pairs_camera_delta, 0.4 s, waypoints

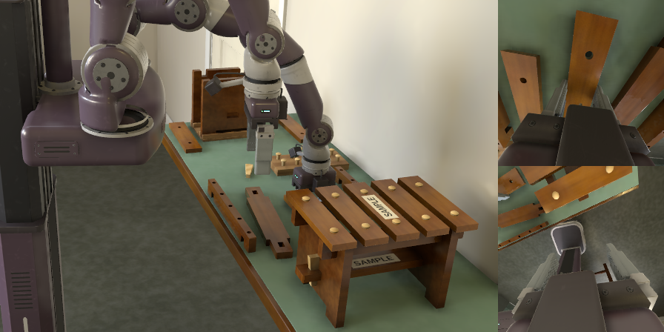R 17 -19 1296, -5 90 43, 14 43 -89, 94. L 152 118 1722, -6 90 42, -94 9 -33, 49. Base. Camera 842, 5 -91 -42

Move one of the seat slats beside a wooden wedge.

R: position x=+0 y=+0 z=+0 rotation rx=-0.1 ry=+0.0 rz=+0.0 | L: position x=+1 y=-28 z=-13 grip=-10
